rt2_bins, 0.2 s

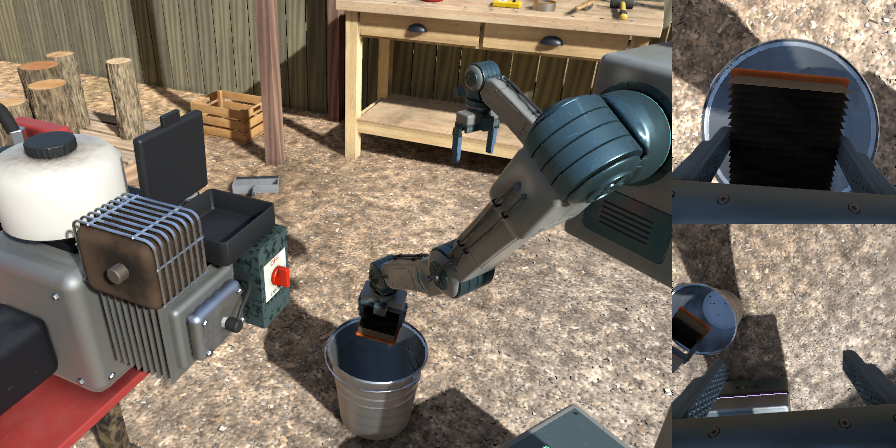R 724 -240 756, 0 0 -100, 0 -100 0, 110. L 665 88 374, 29 -17 -94, -74 -66 -12, 97. Camera -335 834 1381, 74 -45 -50, -52 -85 0

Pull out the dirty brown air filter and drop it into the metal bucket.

0 127 128 124 128 128 128 0 128 128 125 128 128 128 54
